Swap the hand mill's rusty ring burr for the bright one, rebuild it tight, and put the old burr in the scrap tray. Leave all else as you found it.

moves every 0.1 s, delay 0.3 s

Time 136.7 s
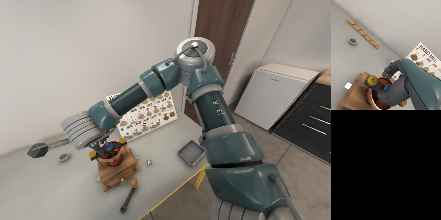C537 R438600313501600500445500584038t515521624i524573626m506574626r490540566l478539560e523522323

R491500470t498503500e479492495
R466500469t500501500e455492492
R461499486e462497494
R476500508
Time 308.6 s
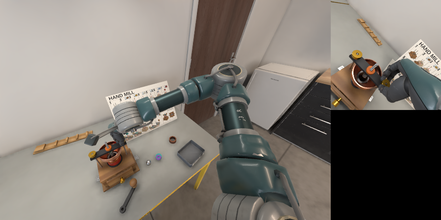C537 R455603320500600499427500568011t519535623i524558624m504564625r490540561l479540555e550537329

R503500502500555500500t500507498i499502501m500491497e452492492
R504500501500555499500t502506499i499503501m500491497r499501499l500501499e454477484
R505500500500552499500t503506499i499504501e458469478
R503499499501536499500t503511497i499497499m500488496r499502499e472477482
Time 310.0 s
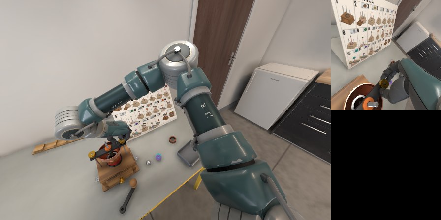C537 R455602321500600499563501578018t512530624i524563625m506564625r490543556l478541551e513523321

Rt502493500i500509500m500508500r500499502l500499502
Rt503493500r500499504l500499503
Rt503495500i499506500l501497504
Rr500499506l501499505
Rt501500500
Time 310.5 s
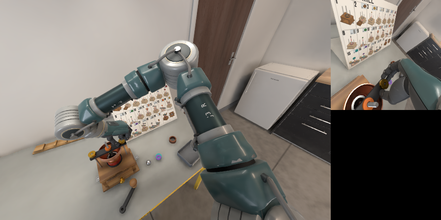C537 R455602321500600499563501578028t511525624i524567626m506568625r490543556l478541552e513523321

Rt501500500r500499505l500500503
R500499498r500500502
R500498498r500500502l500500502
R500499498500489500500r500500501
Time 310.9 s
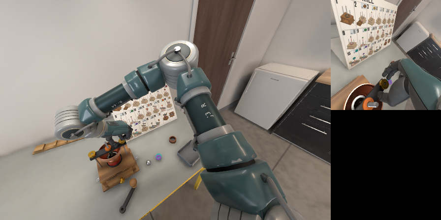C537 R455602321500600499563501578038t514520624i523573626m506573625r490541563l479539557e513523321

R500500499500468500500
R500501499500449500500
R501500498501441500500e545497507
R501500498501440500500
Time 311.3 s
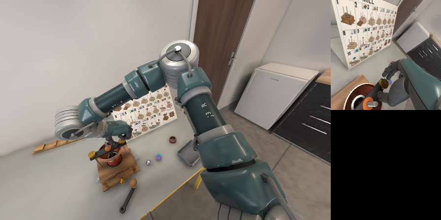C537 R455602321500600499559501581038t515520624i523573626m506573625r490541566l478539559e514523321

R500499498501440500500
R500500498500441500500
R500500498500442500500e557516502
R500500498501451500500e542507497
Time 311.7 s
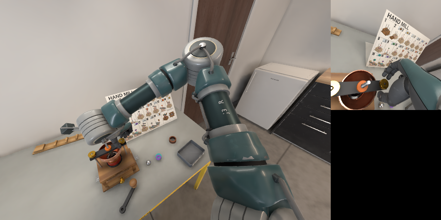C537 R455602321500600499498501600038t515520624i523573626m506573625r490541566l478539560e530522324

R499498499501472501500
R499499499500490501500
hold
hold
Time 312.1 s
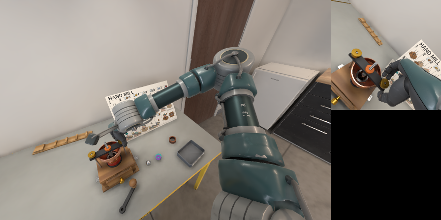C537 R455602320501600500421501561038t515520624i523573626m506573625r490541566l478539560e551527325

Rt500502500i500498500m500499500
Rt500507500i500492500m500493500
Rt500512500i500488500m500488500
Rt501511498i500494499m500495499r500500499l501500499
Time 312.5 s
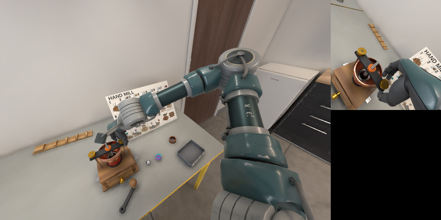C537 R455602320500600500416500554038t515520624i523573626m506573625r490541566l478539560e553527324

Rt500499500i500498500m500499500r500499500l501500500
Rt501512497i499492498m500493498r500500499l500500499
Rt504534486i497481494m499482493r500500498l500500498
Rt507550470i496472487m499474486r500500497
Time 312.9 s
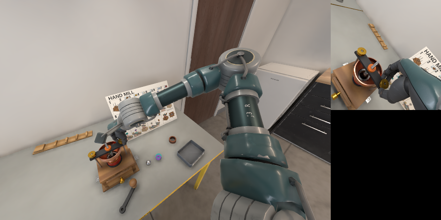C537 R455602320500600499416500554021t515528624i524564626m506565625r490541566l478539560e553527324

R500499498500501500500t508551467i496472486m499474485r500500497l501501497
R499499499500508500500t507549470i496472487m500475486r500500497
R500499501500519500500t501542474i496475488r500500497l501501498
R500499501500534500500t499538478i496482492m502477488r500500497l500500498e472489500
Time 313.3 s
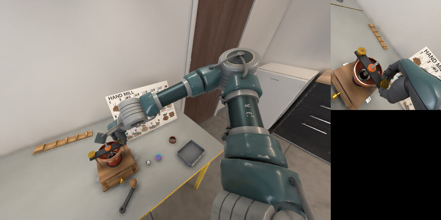C537 R455602320500600499416500554017t516531624i523563625m505563625r490540564l479539558e553527324

R500500502500546499500t498533483i496487495m501479490l500500498
R500500502500553499500t497526489i497491497m503482492r500501497l500500498
R502500503500555500500t496518493i499494498m506486494l500501498e446488494
R503500503500555500500t498514495i500499499m504487495r500501497l500501498
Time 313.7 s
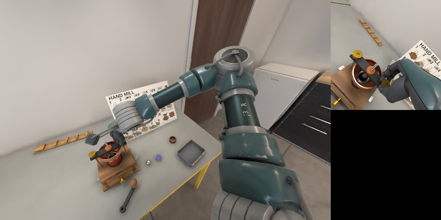C537 R455602320499600499431501572010t519535623i524556623m502564625r490540560l479540555e548526325

R504500502500555499500t501510497i500504501m501489496r500501498l500501498
R506500502500556499500t505507499i501508503m499490497
R507501500500554499500t505507498i500507502m498486495r500502499e463504492
R505500498500538499500t504516495i499497499m498485494
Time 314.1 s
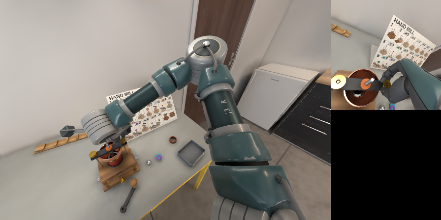C537 R454603320499600499496501600013t509532623i523553623m507567626r490541557l478541552e528521323

R502500498500518499500t504521493i498490496m499486494
Rt505528489i498486495m499484493
Rt506533486i497484494m499482492
Rt507535485i497484494m499482491
